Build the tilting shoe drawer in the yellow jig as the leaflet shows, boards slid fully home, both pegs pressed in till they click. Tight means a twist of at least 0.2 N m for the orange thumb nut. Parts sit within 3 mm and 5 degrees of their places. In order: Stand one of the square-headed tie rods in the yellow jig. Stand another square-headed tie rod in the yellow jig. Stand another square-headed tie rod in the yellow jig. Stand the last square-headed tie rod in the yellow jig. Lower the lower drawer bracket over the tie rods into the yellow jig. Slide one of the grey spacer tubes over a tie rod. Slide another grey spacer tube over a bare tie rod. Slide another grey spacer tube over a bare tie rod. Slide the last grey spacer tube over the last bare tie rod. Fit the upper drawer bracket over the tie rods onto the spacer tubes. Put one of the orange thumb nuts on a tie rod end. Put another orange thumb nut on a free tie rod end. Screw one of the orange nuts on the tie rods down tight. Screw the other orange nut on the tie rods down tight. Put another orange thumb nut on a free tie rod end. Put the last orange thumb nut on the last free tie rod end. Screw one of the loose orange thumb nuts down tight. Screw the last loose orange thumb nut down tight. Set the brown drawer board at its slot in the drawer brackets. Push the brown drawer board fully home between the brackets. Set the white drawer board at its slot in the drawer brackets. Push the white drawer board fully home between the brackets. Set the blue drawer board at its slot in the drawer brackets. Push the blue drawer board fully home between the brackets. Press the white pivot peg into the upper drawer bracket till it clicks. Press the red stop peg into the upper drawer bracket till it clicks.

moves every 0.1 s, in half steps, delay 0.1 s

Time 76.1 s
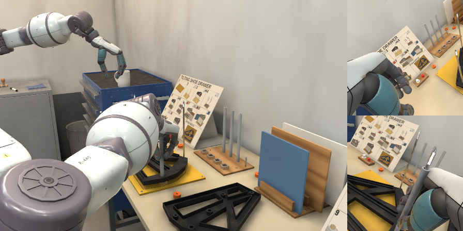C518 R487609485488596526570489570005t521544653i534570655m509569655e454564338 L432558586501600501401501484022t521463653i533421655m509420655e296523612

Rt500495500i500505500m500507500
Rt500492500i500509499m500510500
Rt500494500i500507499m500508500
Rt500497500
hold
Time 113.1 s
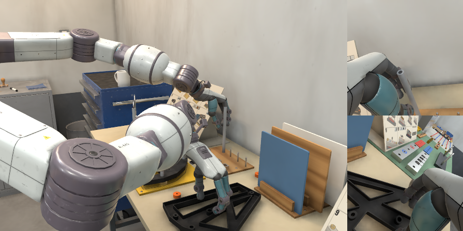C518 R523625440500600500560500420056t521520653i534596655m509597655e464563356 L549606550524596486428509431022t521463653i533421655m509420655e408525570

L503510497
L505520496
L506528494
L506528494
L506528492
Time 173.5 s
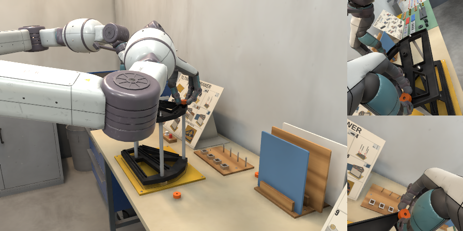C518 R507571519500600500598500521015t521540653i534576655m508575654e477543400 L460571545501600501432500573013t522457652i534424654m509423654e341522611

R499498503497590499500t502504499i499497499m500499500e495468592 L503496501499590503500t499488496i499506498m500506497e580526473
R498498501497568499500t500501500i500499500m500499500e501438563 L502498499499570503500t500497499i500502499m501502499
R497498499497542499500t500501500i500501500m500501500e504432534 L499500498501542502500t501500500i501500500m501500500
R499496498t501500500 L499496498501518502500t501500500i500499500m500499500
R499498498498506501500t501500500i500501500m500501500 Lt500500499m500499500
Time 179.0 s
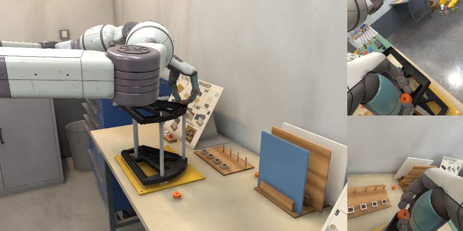C518 R507570520501600499595499470018t521539653i534579655m508577654e478529414 L461570546501600501478499597018t523460653i534422654m508421654e355537606

R501496496501406502500i499504500m500504500 L497494499499406498500
R499498496503410501500t500497499e500506412 L497496497499412498500
R501500497503414501500i501500500m500501500 L499500498499414498500t500502500i500501500m501500500
R504500499503416501500t500498500i500499500 L499502498499416498500t499502500i500501500e466478511
R502502499503416501500i500499500m501500501e495512443 L499500498499416498500t499502500i500500501e483474505
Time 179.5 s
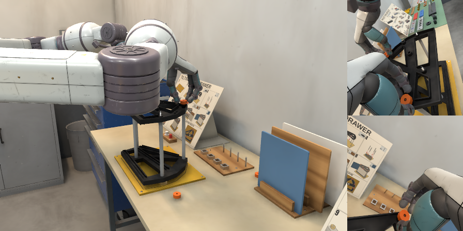C518 R507570519501600498590500544026t521536652i533583655m508581654e479529393 L460570545500600501416499555025t523463653i534418654m508418654e339532611

R501500497503416501500t500499501m501501501 L499500498501416497500i500499500
R503496497503416503500 L501496497501416497500t499501500
R501502497503414503500 L501502497501416497500e537494492
R504502499503414503500 L502502499502414499500
R504500501501414502500 L502500499502414499500
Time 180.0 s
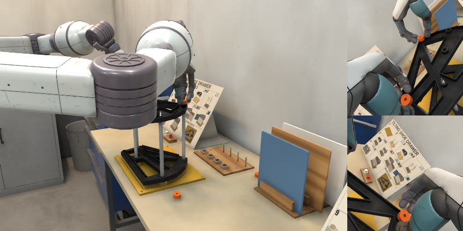C518 R507570518501600498538501593027t521534653i534582655m509582654e478532384 L460569545501600500401501486027t522465653i534418654m509418654e341528611

R504500501501414502500e503516543 L503498497503414501500
R503500501501410502500 L502500499503410501500
R503500501501408502500e498544589 L502502499503406501500e601500460
R501504502501416502500t500502500i500497500m500497500e494556600 L502504499503416501500t500498500i500502500m500503500e591494461
R499508503499438503500t500504500i500495500m500495500 L504504499503440501500t500496500i500504500m500505500e568478468
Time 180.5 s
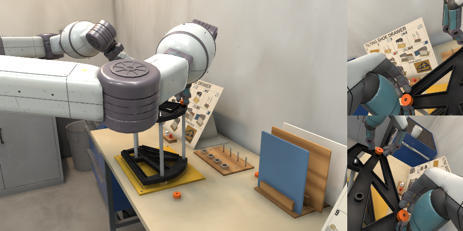C518 R508569518501600500464501593027t521534653i534582655m509582654e478538395 L460570545502600499438500421027t521465653i534418654m509418654e361529605

R500506500498464501500t500504500i500495500m500495500 L500504500503464503500i500504500e540474481
R497500499498484501500t500504500i500496500m500496500 Lt500497500i500504500m500504500
Rt500503499i500498499m500498499 Li500501499m500501499
Rt502516495i499492497m500493496 Lt501489497i499504499m500505498
Rt503527490i498487495m499488494 L501500502500500500500t502482494i499507497m500508496
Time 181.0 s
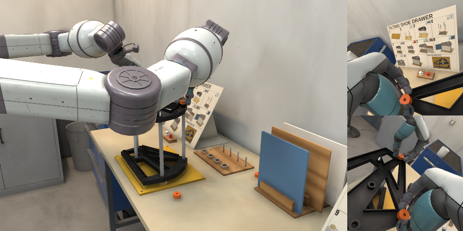C518 R508571518500600500437500578019t521537653i534577655m509577655e477542406 L461570544501600500464501407019t522463653i534423654m509423655e370525601

Rt503531488i498485495m499486494 L503500501t502481494i499508498
Ri497484494 Lt502481494i498509497m499510496
hold
R500498500500506500500t504529489 L497498499500504500500t501479493i498511497m499511496e495488504
R500498500500516500500 L499498498500516500500e484478509
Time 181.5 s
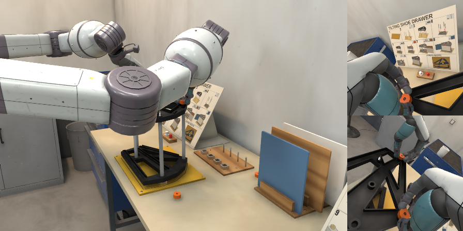C518 R508571519500600499437501578014t521541652i534576654m509574653e477542406 L461570545501600500464501407015t522459652i533423654m509424654e370525601

R500498500500538500500t504527490i498485495m499489495 L500498500500538500500t501478493
R497498499499566498500t504525491 L498500501500566500500t501477492i498511496m500511495e430490532
R496500499499588498500t504524492i498487496m500490496 L496500501498588501500t501475491i498512496m500512495
R496498499501594497500t505522492m500491496 L494498502497594499500t501474490i498513495m499513494e399500538
R496500501502592499500t505521493i497489496e496506440 L497500503497592499500t501473489
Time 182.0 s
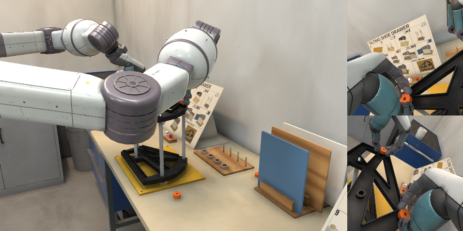C518 R508571518500600498474502597013t519541652i535575654m508574653e477543395 L461570544500600501430500429014t523459652i533424654m509425654e359522606

R498500501502588499500t505519494i497490497m500492497 L499500503497590499500t501474490i498513496
R498500501502588499500t505518494m500493497 L501498502497590499500t500474490
R499498503501588497500t505518495i498490497 L499498503497590499500e436504516
R499498503501588497500t505517495e500498515 L499500503497588499500t500475491i498512496
R499498503499584498500 L501498504496584499500t499477491i498511496m501511495
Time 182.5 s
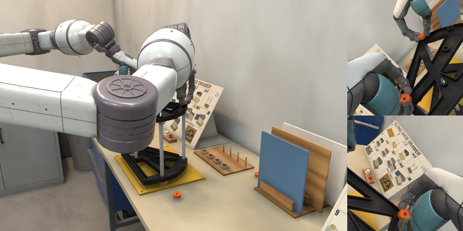C518 R507571519499600499549501587014t520541652i534576654m509574653e477543386 L460570545500600502400500498013t523458652i534425654m508425653e340523611

R499500503499582498500m500494498 L501500504496580499500t499479492
R499500503499580498500t504516495i498490497 L503500501497580499500t498480493i498510497m500510496
R499500503497582497500e504492566 L503500501498582501500t498481493i498509497
R499500503497582499500 L502498499498584501500m500509496e546546488
R501498502497590499500 L503498501499590503500t498481494e569572478
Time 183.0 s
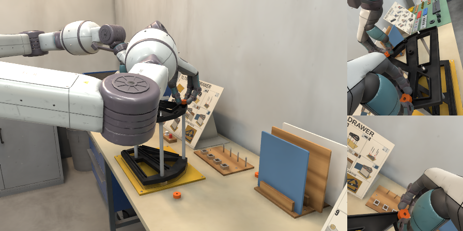C518 R507571519500600500594500534014t520541652i534576654m509575654e477543396 L460571545501600501423500563014t523459652i533424654m508425654e339526611

R501500504497600499500e496494606 L501502502499600503500t498480493m500510496
R499500504496592499500t502508498i499495499m500497499e496464595 L503500501499592503500t499490497i499505498m500505498e585540469
R499498503496564499500t500501500i500501500m500500501e500434561 L502498499499564503500t501500500i500499500m499500500
R499496498t500499500m500501500e505424522 L499498498501528502500
R499494496497498499500i500501500e506442492 L497494499503498501500t500501500m500499500
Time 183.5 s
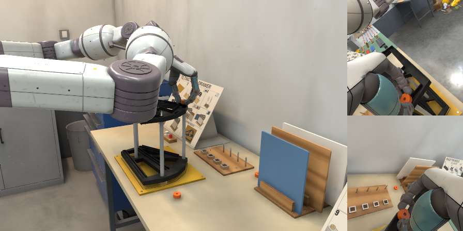C518 R508571520500600500593500464016t520540653i534576655m509575654e477537416 L461571546501600500484500599015t523460653i533424654m508424654e356537606

R499494496500462500500t501500500i500501500m500501500e508470460 L497494497501462502500i500499500
R499494498500426500500t501500500m500502500 L499494498500426500500t499501500m500498500
R499496496500404500500t500497500i500504500m500505500e508494399 L497496499500404500500t499503500i500497500m500497500e417474530
R499496496501404502500t500496499 L497496497499404498500t500503499i500497500m500497499
R499496496501410502500e499502410 L497498497499410498500
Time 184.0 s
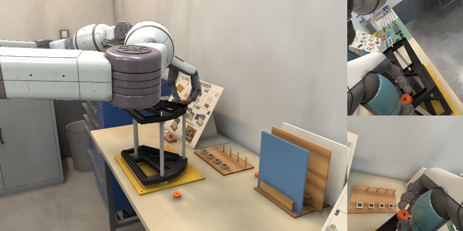C518 R507570519501600498600499501021t521537653i535579655m509578654e479529404 L461570546500600501448499585021t523462653i534421654m508421654e347535609

R501500497503414501500t500499500 L499500498499414498500t500501500m500499500
R504500499503416501500i499500500 L502500499499418498500e473476506
R501502497503418503500t501500501m500501500 L501502497499420498500t499501501m501499501e487474504
R501498497503418503500 L499500498501418497500
R501500497503418501500 L499500498501416497500i500499500
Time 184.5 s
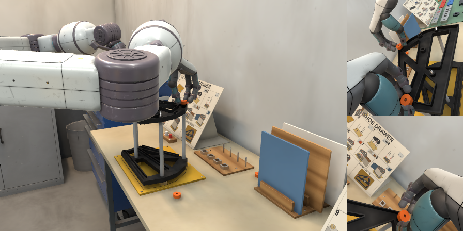C518 R507570519501600498573501569027t521535653i534582655m509581654e478530387 L460570545500600500404500528026t522465653i534419654m508419654e338528612

R502500499503416501500e498514488 L502500499501416497500
R504502501501414502500 L502500499502416499500e557492486
R506500500501416504500 L502500499502416499500
R504498501501416504500 L504498499502416499500
R502500499501414502500 L502502499501412502500e594498466
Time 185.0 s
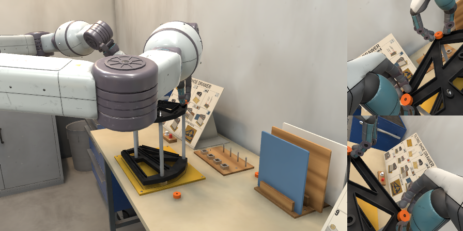C518 R507570519501600498509502600027t521534653i534582655m509582654e478533386 L460569545501600499409501458027t522466653i534418654m509418654e347526610

R501500502501408502500e500544586 L502502499503408501500
R501504502501414502500t500502500i500496500m500498500e494554600 L501502497503414501500t500498500i500502500m500503500e594494460
R501508502501436502500t500504500i500494500m500496500 L501504497503436503500t500496500i500504500m500505500e571490467
R501506502498466501500t500504500i500494500m500496500 L502504499503466503500m500505500
R497502499498498501500t500504500m500495500 L498502501503498501500t499496500i500504500m500504500
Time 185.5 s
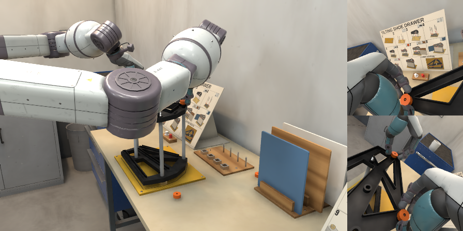C518 R508571519500600500443500582023t521536653i534578655m509580654e477543403 L461570544502600499457500410023t522464653i534420654m509421654e367526602

R496498499498528501500t500503499i500497499m500499499 L497500499502530499500t500498500i499500500m500501500
R497500499497562499500t501515495i499491497m500495497 L496500501500564500500t501489497i499504499m499505498e434492531
R498500501499586498500t503527491i498486495m499490495 L498502501500586500500t502480493i499508497m499509495
R497500499502594499500t505530489i497484494m499488495 L496500501500594500500t502473490i498513496m499513494e399496540
R497498499504592499500t506530489i496483494m499487495 L496498501497592499500t502472489i498514495m499514494
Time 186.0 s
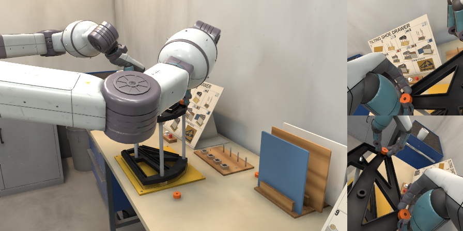C518 R508571519500600498472502596014t519541652i534575654m509576653e477543396 L461571545500600501431501427015t523459652i533423654m508424654e359525606

R498498501502590499500t507528489m500487495e495506458 L499498503497590499500i498514495
R498500501501590497500t507527490m500488496 L499498504497590499500t501472489i498515495m500514494
R499500503501590497500t507525491i498486495m500490496 L499498503497590499500e438500515
R501498502501586497500t507520493i498488496m500492497 L499498503497588499500
R499500503499584498500t506517495i498489497m500494498 L501498504497584499500t501474490i498514496
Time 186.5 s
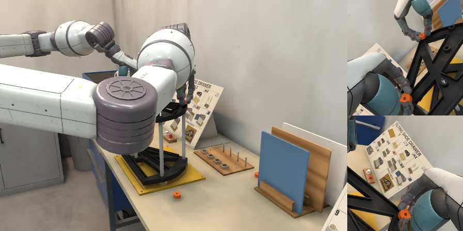C518 R507571519500600499548501588013t519541652i534575655m508575653e476544386 L460571545500600501400500497013t523458652i534424654m508425653e340525611

R501500502499582498500t505514496i498491497m500496498 L503498503497582499500t500476491i498513496m500512495
R499500503499580498500t505512497i498491497m500496499 L503498503496580499500t500477492i498512496m500511495
R501500502497580499500t504509497i498492497m500497499e503492564 L501498502496582501500t499480493i498510497m499510496
R499500503497582499500t504509498i498493498m500498499 L501498502498582501500t499482494i498509497e544536488
R501498502497592499500 L503498501500590500500t499483494m500509496e568570477
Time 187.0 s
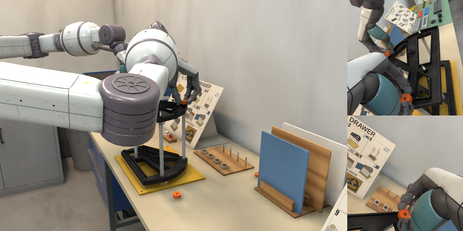C518 R507571519500600500593500536014t521540653i534575655m508575654e477543396 L460571545501600501422500562013t523459652i534424654m509425654e339528611

R499500503497602499500t504514496i498491497m500496498e494494609 L503502501501602502500t499484495i499508497m500508497
R499498504497594499500t502507498i499495498m500498499e496462595 L503498501499594503500t499492498i499504499m500504499e588542466
R499500503496566499500t500499500i500499500m500500501e501436563 L502498499499568503500t500499500i500500501m499500500
R501498497496536499500i500501500m500501500e503436530 L499500498499536503500t500500499i500499500
Rt501499500m500501500 L499498498501516502500t500500499m500499500
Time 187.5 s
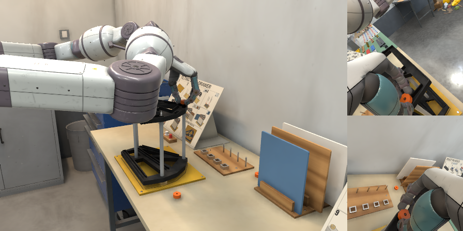C518 R507571520500600501593500464016t520539653i534575655m508575653e477537416 L461571546501600500484500599015t522460653i534423655m508425654e356539606

R497500499498504501500i500501500m500501500 Lt500500499i500499499
Rt501499500i500501500m500502500 Lt500501500i500499500m500498500
Rt500496500i500505500m500505500 Lt500503500i500496500m500495499
Rm500505500 Lt500504500
R500498500500498500500t500498500i500504500m500502500 L499500498500498500500t500502500m500497500
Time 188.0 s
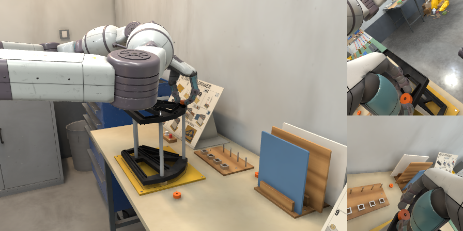C518 R507571519500600499591500458021t521537653i534578655m508579654e477533418 L461571546501600500491500600020t523462652i534421654m508422654e358539604

R500496500500488500500m500501500e504482486 L499496498500488500500t499502501i499500500
R500494500502474499500i499501500m500500501 L500494500500472500500m501499501
R499494498500444500500e509478436 L498494501502442499500
R499496498500416500500t501499501 L497496499502416499500e422472531
R498498494500404500500 L495498497499404498500i501499500
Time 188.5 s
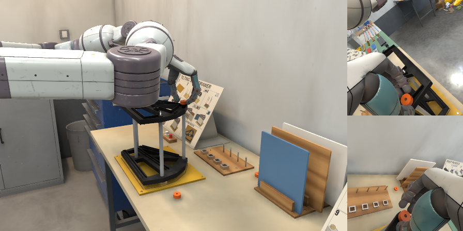C518 R507570520500600499597499476027t520535653i534582655m508582654e478530412 L461570546500600501471499596026t522465653i533419654m509418654e354539606

R498496494503408501500e501502403 L497496497499408498500t500501500
R501500496503412501500m501501500 L499500496499414498500
R504500499503416503500 L502500499499416498500
R502504499503416503500e495512437 L502502499499416496500e475476508
R502500499503416501500 L499500498499416498500
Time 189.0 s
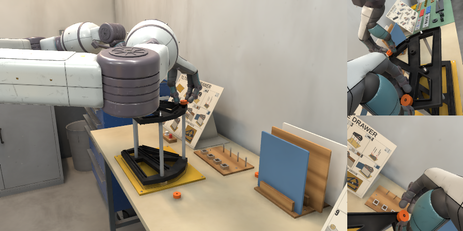C518 R507570519501600498586500551028t521534654i533582655m509582655e478530391 L460570545500600501412499548028t522466653i534418654m509418654e339532611

R501498497503418501500 L499498498501418497500
R501498497503418503500 L499500498502418499500e528492495
R504500499501418504500 L501500497502418499500
R504500501501418502500 L503500497502418499500
R503502501501418502500e501518529 L502502499502418499500
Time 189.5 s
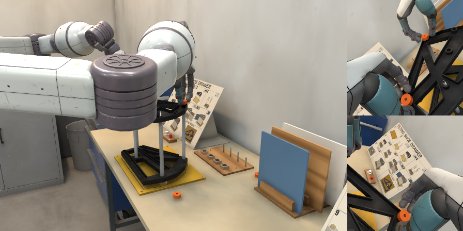C518 R507570518501600499532501595029t521534654i533582655m509582655e478532384 L460569545501600499402501480028t522466653i534418654m509418654e342529611

R503500501501416502500 L502502499503416501500
R503500501501410502500e501528571 L502500499503410501500e596496466
R501502502501406502500t500503500i500498500m500499500e497552597 L501502497503408501500t500499500
R501506502499422503500t500506500i500494500m500495500e494546594 L504502499503422501500t500496500i500503500m500504500e587492462
R501508502499448503500t500507500i500494500m500494500 L502506499503446503500t500495500i500504500m500505500
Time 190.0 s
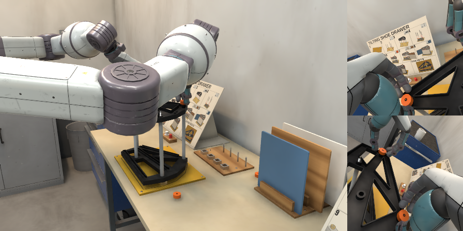C518 R508570518502600500459501591028t521534654i533582655m509582655e478540397 L460570545502600499442500419028t522466653i534418654m509418654e362529604

R500504500498480501500i500495500m500494500 L500504500503480503500i500504500m500505500
R496500499498508501500t501509497i500495498m499497498 L497500499503510501500t499496500i500504500m500503500e496492501
R496500499498544501500t502520493i499491496m499493496 L497498499503544501500t500493498i499502499m500503498
R497500499498576501500t502521493i498491497m499492496 L496500499500574500500t501484495i499506498m500507497
R497500499500594500500t502518494m500493497 L496502501500592500500t502476492i498510497m499511495e404494541
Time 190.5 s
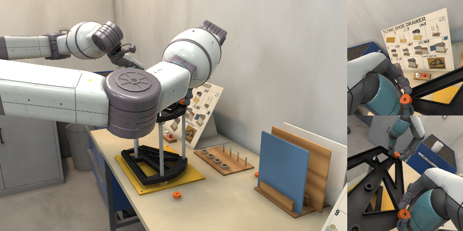C518 R508571519501600500444501583017t521539653i534577655m509577654e477543402 L461570545501600500456501410019t522462653i534423654m509423655e366528602

R496498501502594499500t505523492i498488496m500490496 L496498501497594499500t502474490i498512496m499513494
R496500501501590497500t505522492i498489496m500491496e496504447 L497498503497592499500t502472489i498513496m499515494
R499500503501590497500t505521493 L499500503497590499500i498513495
R499500503501590497500t505520494i498491497m499492497 L499498504497590499500t501472489i498515495m500515494e428498518
R501498502502588499500t505520493 L499498503497590499500t500473490i498514496
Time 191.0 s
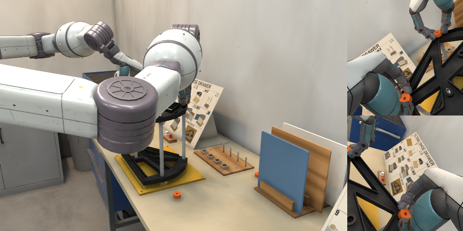C518 R507571519500600498525501597014t519542653i534575654m509577653e476544387 L460571545500600501404501472013t524458652i534424654m508425654e345528610

R498498501501586497500 L501498502497588499500t500475490i498513496m500513494
R499500503499586498500t505517494i498491497m500493497 L501500502496584499500t500477492i498511497m499512495
R499498503499584498500 L501500504496582501500t499481493i498509497m499510496e500506500
R501498504499584498500t506517494 L501500504498582501500t499483494i498508497m499509496
R501498502499584498500t506520494i498489497m500492497 L503498501498584501500t498485495i498507498m500508497
